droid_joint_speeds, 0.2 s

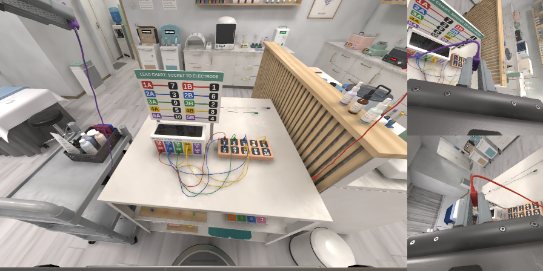R joints 167 75 -95 81 -85 28 -46, 425 -528 761, 85 46 -24, 19 -71 -68, 12. L joints 151 62 -89 122 -64 19 0, 453 252 670, 70 -53 -47, -18 -77 61, 12. Torso joints 853. Base. Head 0 45. Camera 131 1 691, 71 0 -71, 0 -100 0

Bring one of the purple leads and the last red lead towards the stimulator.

[0.00, 0.00, 0.00, 0.01, 0.01, 0.00, 0.02, 1.00, -0.17, -0.42, 0.09, 0.42, 0.05, -0.25, 1.08, 1.00, 0.000, 0.000, 0.000, 0.00, 0.00, 0.00]
